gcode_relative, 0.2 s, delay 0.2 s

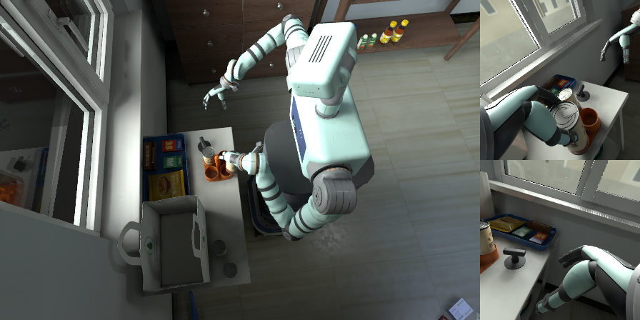R 361 -329 110, 8 49 -87, 99 -15 0, 75, tips 12 -4 105, 18 83 106, 3 83 106. L 314 -38 175, -6 -31 -95, -94 33 -5, 46, tips 12 -9 104, 18 -67 105, 3 -67 105. Base. Camera 341 417 1277, -5 -37 -93, -99 13 0

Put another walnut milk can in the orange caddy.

T1 G91 G1 X0.3 Y-0.2 Z-0.2 A0.0 B0.0 C0.0 S75.4
T2 G91 G1 X11.0 Y-29.1 Z-4.6 A2.6 B-1.4 C-4.2 S30.9
